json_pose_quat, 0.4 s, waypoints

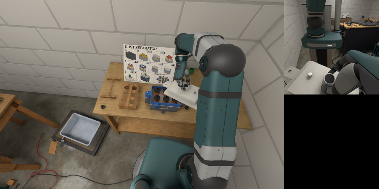R 449 105 296, -17 -59 -79, -93 35 -6, 15, tips 16 26 124, 16 67 125, 7 45 63. Base. Head 21 58. Camera 5 197 826, 49 19 -85, 35 -94 0
{"arm": {"position": [0.449, 0.105, 0.296], "rotation": [0.252, 0.530, -0.783, 0.207], "gripper": 0.015, "thumb": [0.016, 0.026, 0.124], "index": [0.016, 0.067, 0.125], "middle": [0.007, 0.045, 0.063]}, "base": [0.000, 0.000, 0.000], "head": [0.360, 1.017]}

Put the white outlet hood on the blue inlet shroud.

{"arm": {"position": [0.439, 0.133, 0.293], "rotation": [0.198, 0.641, -0.726, 0.153], "gripper": 0.001, "thumb": [0.018, 0.038, 0.121], "index": [0.017, 0.054, 0.122]}}
